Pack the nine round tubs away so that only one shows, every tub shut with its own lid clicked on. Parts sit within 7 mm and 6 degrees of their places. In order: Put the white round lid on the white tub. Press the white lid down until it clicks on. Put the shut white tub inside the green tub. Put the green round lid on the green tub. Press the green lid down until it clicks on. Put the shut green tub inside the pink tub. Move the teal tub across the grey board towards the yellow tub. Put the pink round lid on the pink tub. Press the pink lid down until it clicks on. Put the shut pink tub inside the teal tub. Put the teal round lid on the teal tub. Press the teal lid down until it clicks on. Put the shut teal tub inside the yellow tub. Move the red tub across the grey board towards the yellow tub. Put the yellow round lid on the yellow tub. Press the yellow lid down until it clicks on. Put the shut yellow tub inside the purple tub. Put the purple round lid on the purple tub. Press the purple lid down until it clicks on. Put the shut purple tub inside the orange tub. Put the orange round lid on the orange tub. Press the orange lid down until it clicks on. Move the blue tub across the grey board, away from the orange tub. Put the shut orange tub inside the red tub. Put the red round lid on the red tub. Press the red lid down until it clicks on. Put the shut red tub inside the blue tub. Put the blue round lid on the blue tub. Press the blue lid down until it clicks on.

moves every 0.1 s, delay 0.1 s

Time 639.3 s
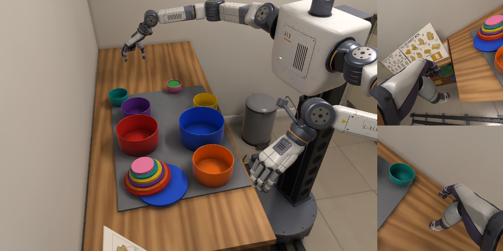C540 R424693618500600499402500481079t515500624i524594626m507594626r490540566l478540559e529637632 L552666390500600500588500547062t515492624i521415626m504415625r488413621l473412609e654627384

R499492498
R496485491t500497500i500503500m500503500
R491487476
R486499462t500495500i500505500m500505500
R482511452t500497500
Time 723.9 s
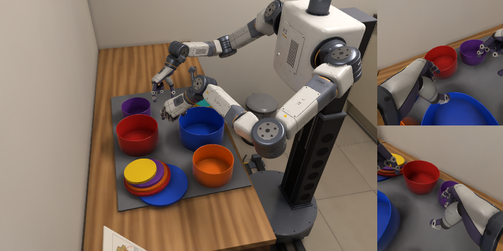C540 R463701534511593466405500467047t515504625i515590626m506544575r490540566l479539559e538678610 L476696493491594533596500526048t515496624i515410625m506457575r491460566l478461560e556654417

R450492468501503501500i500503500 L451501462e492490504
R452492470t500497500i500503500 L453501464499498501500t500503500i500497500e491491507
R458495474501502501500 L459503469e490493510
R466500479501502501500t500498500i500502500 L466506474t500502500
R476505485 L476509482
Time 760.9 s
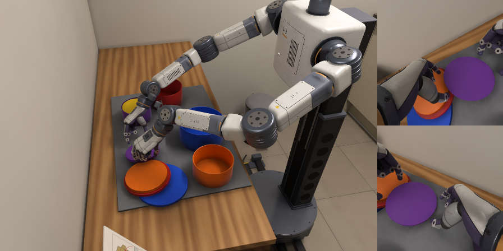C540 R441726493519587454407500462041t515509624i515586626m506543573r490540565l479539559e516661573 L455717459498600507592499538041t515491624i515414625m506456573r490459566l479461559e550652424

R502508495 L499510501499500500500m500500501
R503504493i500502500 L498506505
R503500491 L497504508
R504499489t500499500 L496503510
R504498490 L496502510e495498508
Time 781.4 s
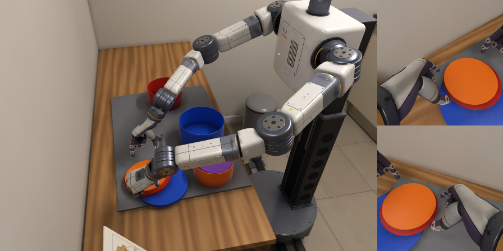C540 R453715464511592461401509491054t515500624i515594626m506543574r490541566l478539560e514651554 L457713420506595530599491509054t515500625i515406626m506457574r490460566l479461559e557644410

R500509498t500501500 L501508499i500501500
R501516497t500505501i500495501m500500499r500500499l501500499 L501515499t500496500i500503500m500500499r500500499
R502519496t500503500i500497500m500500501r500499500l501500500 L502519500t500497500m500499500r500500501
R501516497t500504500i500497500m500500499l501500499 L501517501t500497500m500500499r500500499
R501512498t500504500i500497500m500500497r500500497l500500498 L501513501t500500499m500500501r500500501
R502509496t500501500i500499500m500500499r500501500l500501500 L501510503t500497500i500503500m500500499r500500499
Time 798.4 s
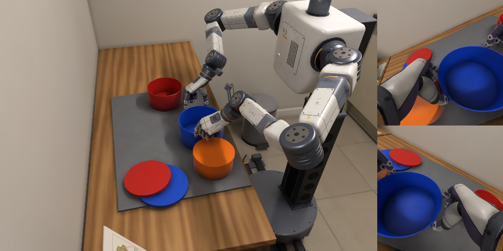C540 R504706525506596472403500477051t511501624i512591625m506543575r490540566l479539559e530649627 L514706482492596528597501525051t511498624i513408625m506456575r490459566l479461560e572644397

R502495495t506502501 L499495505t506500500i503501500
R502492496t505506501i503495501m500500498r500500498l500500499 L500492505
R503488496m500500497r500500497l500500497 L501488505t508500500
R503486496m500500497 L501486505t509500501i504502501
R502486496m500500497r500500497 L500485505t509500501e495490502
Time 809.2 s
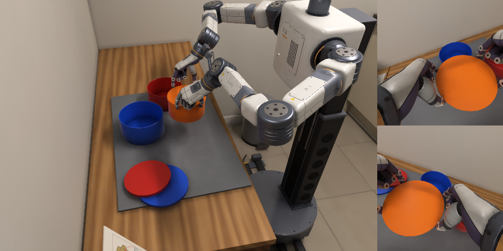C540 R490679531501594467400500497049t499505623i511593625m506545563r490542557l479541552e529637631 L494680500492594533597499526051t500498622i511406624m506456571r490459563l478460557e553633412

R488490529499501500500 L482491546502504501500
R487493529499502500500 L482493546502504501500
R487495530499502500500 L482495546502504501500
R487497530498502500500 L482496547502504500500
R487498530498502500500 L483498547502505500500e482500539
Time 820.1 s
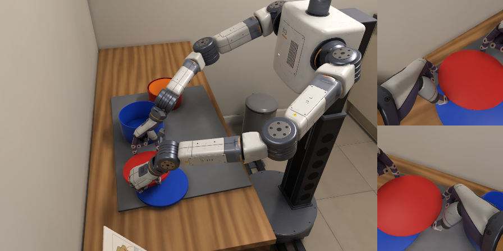C540 R455713466510593465401508493050t509502624i512590625m506544567r490541559l478541554e514652558 L458710426505596526599492510050t509498625i512409625m506456567r490459560l478460554e561646407

R506468525499500501500 L502471536502502501500
R506469527500500502500 L502472538501502501500
R506472528 L503474540501502501500
R506475530500500501500 L503477542501502502500
R507478532499500501500e498489538 L504481543
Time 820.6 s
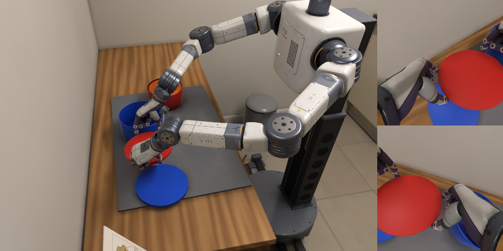C540 R456700481507594466400506494050t509502624i512590625m506544567r490541559l478541554e511648576 L459698441503596527599494509050t509498625i512409625m506456567r490459560l478460554e561641405

R507483535499500502500e501491541 L504486546502502502500
R507488537499500502500e503493540 L504490548
R507493538500500502500e506496540 L504495549502502502500e490497510
R507495538500500502500e508497538 L504497549
R507497537e510496538 L504499549501502502500
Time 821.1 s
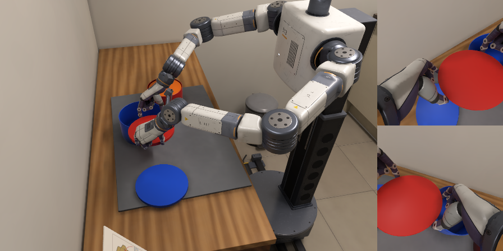C540 R458695500504594466400502496050t509502624i512590625m506544567r490541559l478541554e512645596 L461694460500596528600497507050t509498625i512409625m506456567r490459560l478460554e558639408

R507497538499500502500 L504499549501502502500
R507498538499500502500 L504499549501502502500
R507498538500500502500 L505499549502502502500
R507498538500500502500 L505499549502502502500
R507497538 L505500549502502502500
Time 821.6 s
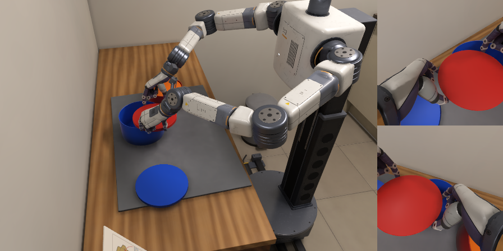C540 R460695520500594467400499497050t509502624i512590625m506544567r490541559l478541554e519644613 L462693480498596528600501506050t509498625i512409625m506456567r490459560l478460554e553641415

R507498538500500502500 L505500549501502502500e485504523
R507498538 L505500549501502502500e485501523
R507498538499500502500 L505499549501502502500
R507498538499500502500e522490530 L505499549501502502500
R508498538500500502500 L505499549501502502500
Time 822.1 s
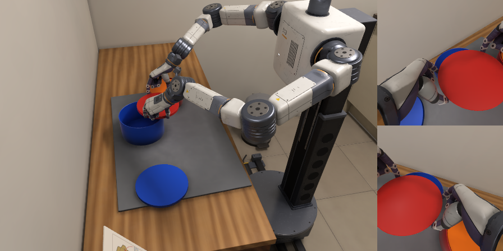C540 R463695540497594467400496499050t509502624i512591625m506544567r490541559l478541554e529641629 L464693500495596529600504504050t509498624i512409625m506456567r490459560l478460554e546642425

R507498537500500502500 L505499549502502502500
R507498537500500502500 L505500549502502502500
R507498538499500502500 L505499549502502502500
R507498538499500502500 L505499549501502502500e489503532
R507499537499500502500 L505499549501502502500e489500533
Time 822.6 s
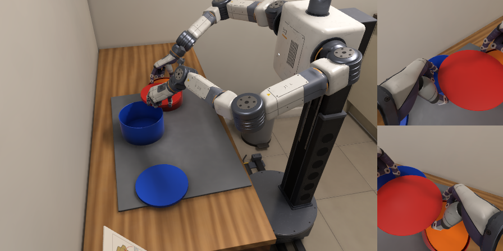C540 R465694560493595468400493501050t510502624i512591625m506544567r490541559l478541554e541636642 L465693520493595530600507502050t509498624i512409625m506456567r490459560l478460554e541645437

R507499537500500502500 L506499548501502502500
R507499537500499502500 L506499548501502502500
R507499537500499502500 L506500548502502502500
R506500536499500502500 L505501548502502502500
R506503532499500502500 L505504544
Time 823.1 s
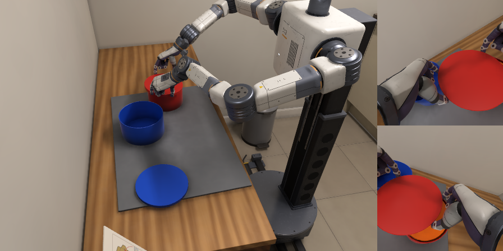C540 R467694580490595469401490502050t510502625i512591625m506544567r490541559l478541554e554631651 L466694539490595531600510501050t509498624i512409625m506456567r490459560l478460554e538646452

R505506527 L505505538501501502500
R504508518500499501500 L504507530e499503525
R503507511 L503507522501501501500
R502505503 L502505514
hold
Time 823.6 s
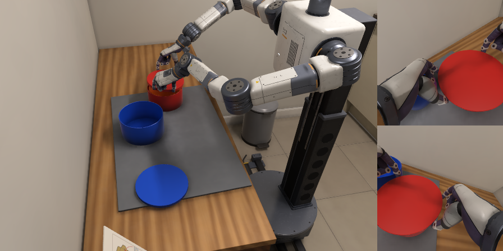C540 R468697591488595470401489502050t510503625i512591625m506544567r490541559l478541554e560628654 L467697550489595531599512500050t508498624i512409625m506456567r490459560l478460554e537648462

R501500495499499501500
R501499494
hold
hold
R501505494 L502505506
R501511494 L502511506
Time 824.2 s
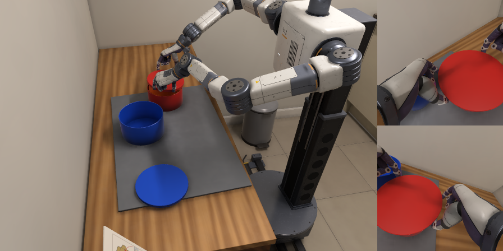C540 R468697591488595470401488502050t510503625i512591625m506544567r490541559l478541554e560629654 L467697550489594531599512500050t508498624i512409625m506456567r490459560l478460554e537648462

R501514494 L502514505
R500512494 L502512505
R500508494 L501508506
R499505494 L500505506
R498502494 L499501506
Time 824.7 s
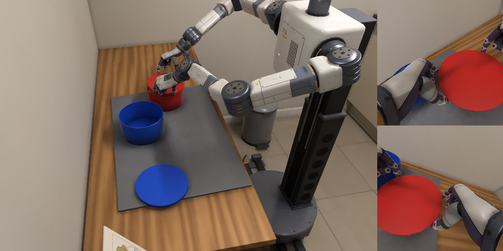C540 R468703591488595470401488502050t510502625i512591625m506544567r490541559l478541554e559630653 L467702550489595531599512500050t508498624i512409625m506456567r490459560l478460554e538651463

R497501494499499499500 L498500505
R496501494499499497500 L497501505501501498500
R496503494499499495500 L497502506501501495500
R496504494499499494500 L498503506501501494500
R497504494499499494500 L498502506501501494500
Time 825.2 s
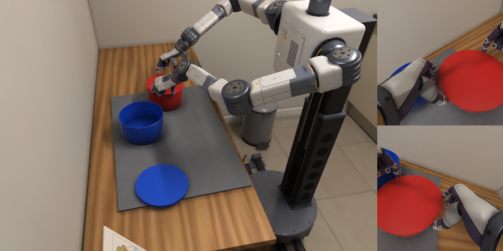C540 R466704591492595470400492502050t510502625i512591625m506544567r490541559l478541554e556631652 L465704550492595531600508500050t508498624i513410625m506456567r490459560l478460554e538651465

R497504494499499494500 L499503506501501494500
R498504494498499495500 L499504506501501494500
R499504494498499496500 L500504506
R500504495i503496501 L501504504501501498500r500499499
R500502502t505503500i503498501m500500501r500500501l500499501 L501502498t507496500i503502500m500500501r500499501l500500501e499498496
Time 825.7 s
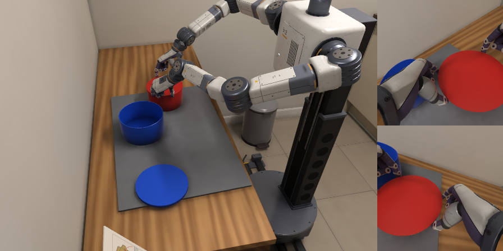C540 R466706591500595469400501502050t510502625i512590625m506544567r490541559l478541554e554632650 L465706550500595531600500500051t508499624i513410625m506456567r490459560l478460554e538651468

R500501508t505500500i503501501m500500505r500499504l501498503 L501501491t507500500i503499500m500500505r500500502l500500502
R500500511t504497500i502504500m500500506r500499505l500499503 L500499488t505502500i502496500m500500506r500503504
R501499510t502497500m500500506r500500504 L500499489t503503500i501495500m500500506r500502504l501502503
R501493506500500501500r500500502l500500502 L500494494500500501500t501502500i500497500l501502503
R500487500501500502500r500500502 L501489500500500502500
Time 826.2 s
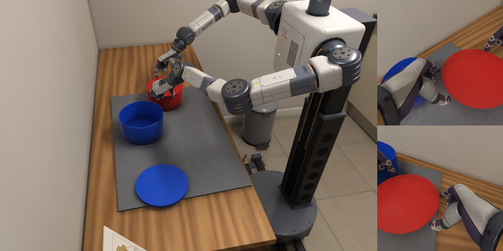C540 R466706594500595468400501502054t515500625i515594625m506543573r490541564l478540557e556631652 L465706547501595532600499499054t515500624i515406625m506457573r490461564l479461557e538650463

R499487491l500500502 L501488508r500499501l500500502
R500491484 L500492515r500499501
R500498483l500500501e491499496 L500497517
R499502486e492500496 L500502514r500500501
R499506492 L500506508
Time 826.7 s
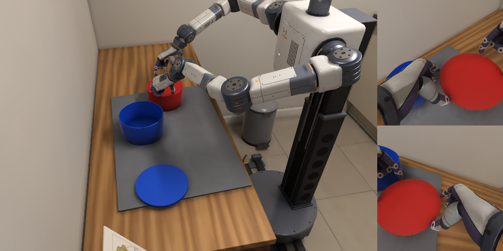C540 R466702589499595469400499502054t515499624i515594625m506543574r490541566l478539559e554630651 L465702551499595532600501499055t515501624i515406625m506456574r491460565l479461559e538649468

R501509496 L500509504
R501511500 L500510501
R501512500 L500512500
R500514500 L500515500t499500500
R500517500 L500517501
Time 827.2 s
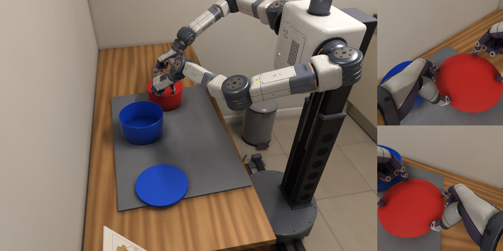C540 R466704588498595469400499501055t515499624i515594625m506543574r490541566l478539559e553631650 L465704553499595532600501499055t516501624i515405625m506456574r491460566l479461560e538650469

L500517501t498500500
R500516501 L500516502t497500500
R500511501 L499511502
R500505501 L499505502t496500500
R500500501 L499499502
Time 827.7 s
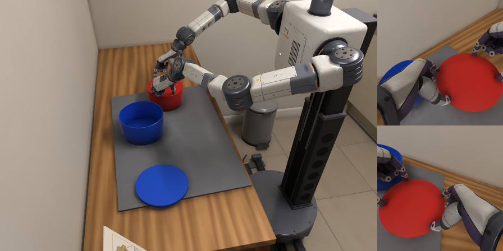C540 R466704588500595469400500501055t514499624i515595625m506543574r490541566l478539559e553631650 L465704552501595532600500499055t517500624i515405625m506456574r491460566l479461560e538650469

R499495502t501500500 L499495500t496500500i500501500e498494495
R500493508 L500493494
R500492513 L500493487t500500501
R501497517 L500497482t502500500
R500501516 L499502484
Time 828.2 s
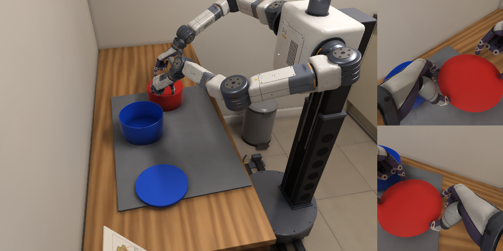C540 R466702591499595469400499502054t515500624i515594625m506543574r490541566l478539559e556630651 L465702550499595532600501499055t513501625i515406625m506456574r491460566l479461560e537648465

R500504511 L499504489
hold
hold
hold
R501506499t500501500i501498500 L502506501t500498500i500501500
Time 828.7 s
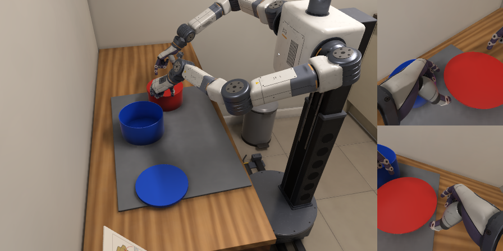C540 R466703595499595469400499502054t515500624i515594625m506543574r490541566l478539559e557630652 L465703546499595532600501499054t515501624i515406625m506456574r491460566l479461560e538649462

R502512499t500506501i501493501m500500499r500500499 L503511502t500493501i500506501m500500499r499499499l500500499
R501514498499500500500t500501500i500498500m501500500r499500500 L503514504t500499500i500501500m500500501r499500500l500499500
R500510496t500505500i500495500m500500499r500500499 L501510505500499500500t500495500i500505500m500500499l500500499
R500505491500503500500t500499500i500501500m500500501r500500501 L501506509500497500500t500501500i500498500m500500501r500500501l500500501
R501502485500506500500 L501502514500494500500i500499500
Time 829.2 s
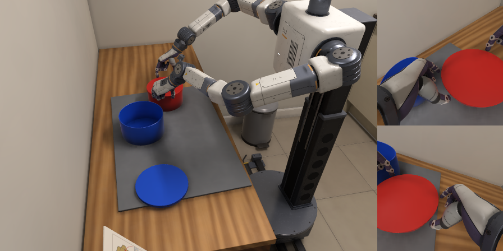C540 R466707593498595468400499502048t515504625i515589625m506544574r490540565l478539559e555631651 L466707548499595532600501500048t515496624i515410626m506456574r490460566l478461559e538652465

R500501481500508500500 L501500518500492500500
R500500480499509500500t503500500i500501500 L501500520500491500500
R500499482499506500500t507499500i501499500 L502499518t508497501i501502500m500500499l501500499
R499498485t510504502i502494501m500500498r500500499 L502498515501497500500t512492502i502507501m500500497r500500497l501500497
R499496487t513507502i503490501m500500497r500500497l501500497 L502495512t515490502i503509501
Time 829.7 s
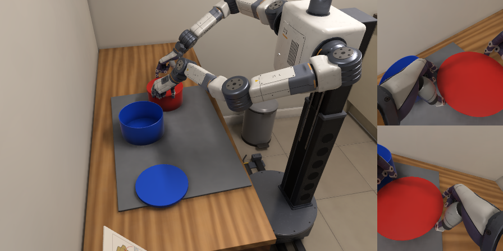C540 R467707589495595470401499514050t501503623i512592625m506543575r490540566l478539559e553633650 L465707552496595530599501511051t500498622i512407625m506456574r490460566l479461560e539652471

R499492488m500500497 L503492511m500500497r500500497
R499487486m500500497r500500497 L502487510m500500497r500500497l501500497e498492501
R498482484m500500497r500500497l501501498 L502481507t516493503m500500497
R497479477 L500477500t516495502i503507501m500500497r500500497
R495479471t514503502i503491501m500500497r500500497l500500498 L498478494t516496503i503506501m500500497r500500497l500500498
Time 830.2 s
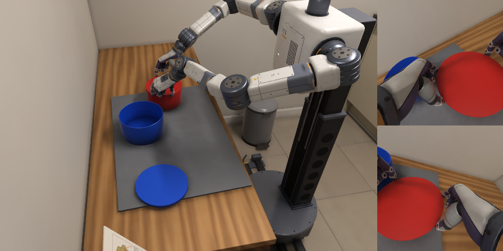C540 R465703588495595470401499514048t500505623i512593625m506544570r490540562l479540556e553632650 L464703551496595529599501512049t499496622i512407625m506456569r490460561l479461555e538649469

R493482468i504492501m500500497r500500497l500500498 L496481491m500500497r500499498l500499498
R493486470t515502502m500500497e484501491 L496486493m500499498l500499499
R496492477i504493501m500501498r499501499l500501499 L499491500t517494502i504507501r500498499
R499494484 Lt517493502i504509501m500499499l500499499
Rt515501502 L504495511m500500498r500499498
